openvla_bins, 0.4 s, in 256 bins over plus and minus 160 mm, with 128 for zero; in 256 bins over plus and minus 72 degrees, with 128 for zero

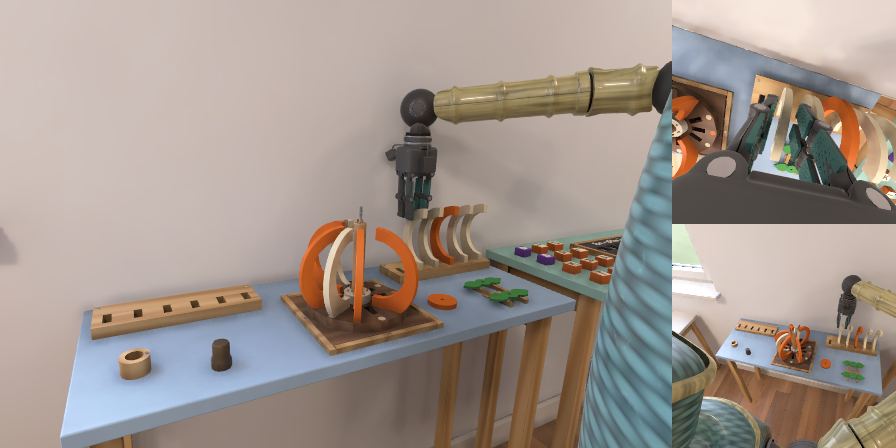R 182 -33 968, -2 97 24, 89 -9 45, 28. Camera 348, 3 -97 -24

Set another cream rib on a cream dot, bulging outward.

128 136 131 128 128 128 63
